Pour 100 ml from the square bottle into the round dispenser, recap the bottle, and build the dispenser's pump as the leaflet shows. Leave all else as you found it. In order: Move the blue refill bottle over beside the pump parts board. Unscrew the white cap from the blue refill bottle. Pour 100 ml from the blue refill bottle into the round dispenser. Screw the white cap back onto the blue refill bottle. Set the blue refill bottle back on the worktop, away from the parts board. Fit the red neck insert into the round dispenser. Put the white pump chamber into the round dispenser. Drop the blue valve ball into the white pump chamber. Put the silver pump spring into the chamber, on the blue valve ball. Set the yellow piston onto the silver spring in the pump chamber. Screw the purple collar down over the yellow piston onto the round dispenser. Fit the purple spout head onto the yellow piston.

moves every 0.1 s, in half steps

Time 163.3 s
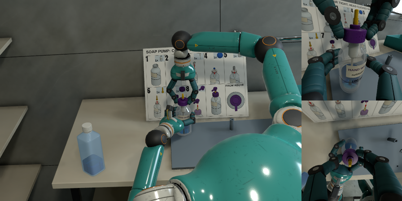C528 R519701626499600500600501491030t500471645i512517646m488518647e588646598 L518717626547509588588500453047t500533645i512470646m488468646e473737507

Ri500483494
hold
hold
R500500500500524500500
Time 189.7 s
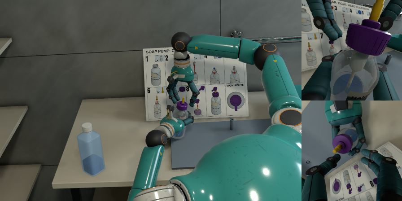C528 R518702626499600501420499560049t500465646i512531646m488531647e588654600 L519716626548508587588501452000t500509642i512501641m488494642e473737507

Rt500506500i500495500m500495500
Rm500495500
Rt500505500i500495500m500495500
Rt500506500i500495500m500495500
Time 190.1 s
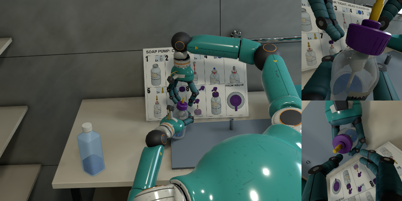C528 R518702626499600501420499560039t500470646i512526646m488526647e588654600 L519716626548508587588501452000t500509642i512501641m488494642e473737507

Rt500506500i500495500m500495500
Rt500506500i500495500m500495500
Rt500506500i500495500m500495500
Rt500506500i500495500m500495500
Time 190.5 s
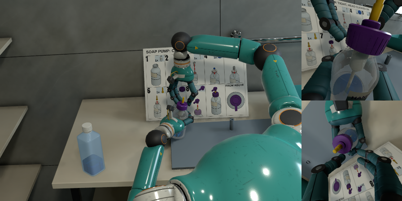C528 R518702626499600501420499560028t500476646i512521646m488521647e588654600 L519716626548508587588501452000t500509642i512501641m488494642e473737507

Rt500506500i500495500m500495500
Rt500506500i500495500m500495500
Rt500506500i500495500m500495500
Rt500506500i500495500m500494500 Lt500487494i500507496
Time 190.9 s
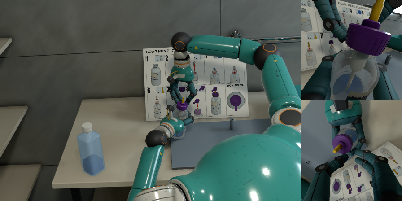C528 R518702626499600501420499560014t500484646i512515646m488515647e588654600 L519716626548508587588501452000t500509642i512501641m488494642e473737507

Rt500506500i500495500m500494500
Rt500506500i500495500m500494500
Rt500506500i500495500m500494500
Rt500505500i500495500m500494500
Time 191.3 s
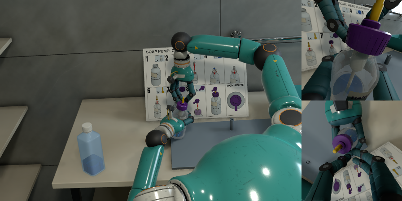C528 R518702626499600501420499560000t500491646i512509647m488508647e588654600 L519716626548508587588501452000t500509642i512502640m488494642e473737507

Ri500495500
Rt500506498i500496499m500495498
Rt500514493i500490496m500489495
Rt500518490i500487494m500486493
